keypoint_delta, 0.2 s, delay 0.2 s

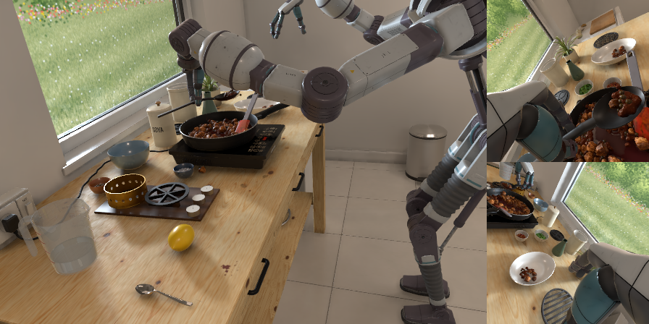R 197 247 1906, 0 100 0, -96 1 -28, 119, tips 21 -14 152, 30 130 154, 6 130 155. L -196 357 1299, -4 100 0, 23 0 -97, 13, tips 21 -38 153, 30 -71 155, 6 -72 154. Base. Camera 1461, -4 43 90, 100 10 0

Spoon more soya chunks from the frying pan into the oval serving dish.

R500500500t500500500i500500500m500500500 L501499503489500518497500493t505483495i499512495m500504499 B500500500
